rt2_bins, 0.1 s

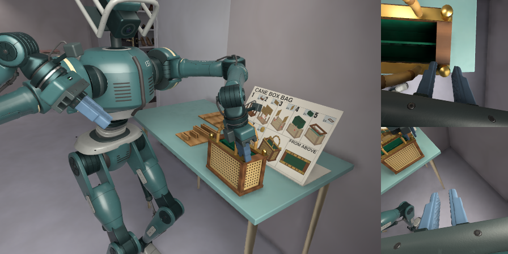R 353 -276 1118, 50 50 -71, 71 -70 1, 17. L 530 86 939, 16 27 -95, 85 -52 0, 26. Base. Camera 809 -547 1321, -57 72 -40, 78 63 2

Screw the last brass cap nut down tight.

0 128 128 128 128 128 128 217 128 128 127 117 135 128 195 128 128 128
